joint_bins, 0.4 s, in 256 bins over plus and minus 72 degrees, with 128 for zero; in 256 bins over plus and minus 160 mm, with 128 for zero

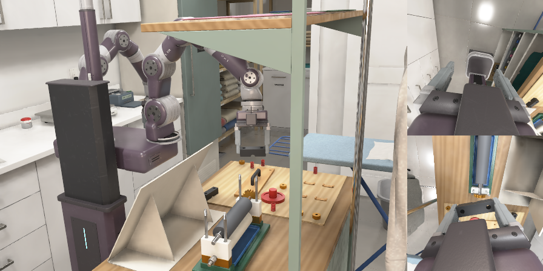R joints 89 0 33 97 -17 46 85, 19 -555 277, -21 -9 -97, -30 95 -2, 79. L joints -8 24 21 100 0 36 8, 443 134 178, 0 0 -100, 0 -100 0, 94. Torso joints 766. Base. Camera -1117 -1024 693, 83 47 -28, 48 -88 -5

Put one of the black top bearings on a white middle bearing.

129 132 135 128 121 124 155 187 128 128 128 128 128 128 128 255 128 128 128 128
